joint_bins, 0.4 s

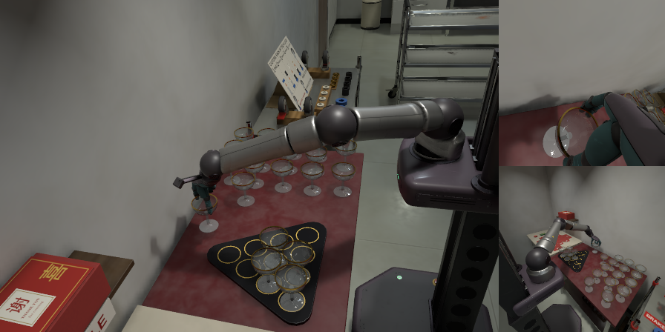R joints -39 77 -45 48 10 51 71, 742 173 133, 0 0 -100, 69 -72 0, 75, tips 15 3 125, 24 94 126, 6 92 125, -9 40 58, -21 40 53. Torso joints 710. Base. Camera 242 1113 960, 28 -78 -56, -96 -27 -9

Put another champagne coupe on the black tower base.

91 123 119 145 130 161 180 160 128 128 128 128 128 128 128 128 128 127 129 128 128 129 127 128 128 128 128
